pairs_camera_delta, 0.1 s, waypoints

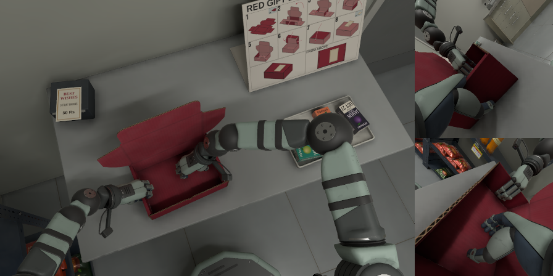R -37 105 1049, 15 29 94, -95 29 6, 50, tips 12 8 104, 17 72 105, 4 71 105, -10 72 102. L -190 177 1018, 14 28 95, -89 46 -1, 9, tips 13 -29 103, 18 -50 104, 4 -51 104, -10 -51 102. Base. Camera 1038, 2 -35 -93

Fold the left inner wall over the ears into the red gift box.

R: position x=+1 y=+0 z=+1 rotation rx=+0.0 ry=+0.5 rz=-0.3 grip=+25 thumb thumb_x=+0 thumb_y=-9 thumb_z=+0 index index_x=+0 index_y=+19 index_z=-2 middle middle_x=+0 middle_y=+13 middle_z=+0 ring ring_x=+0 ring_y=+9 ring_z=+0 | L: position x=+1 y=-6 z=-13 rotation rx=-0.2 ry=+0.7 rz=-0.2 grip=+4 thumb thumb_x=+0 thumb_y=+3 thumb_z=+0 index index_x=+0 index_y=-5 index_z=+0 middle middle_x=+0 middle_y=-4 middle_z=+0 ring ring_x=+0 ring_y=-4 ring_z=+0 | base forward=+0 left=+0 turn_left=+0.0
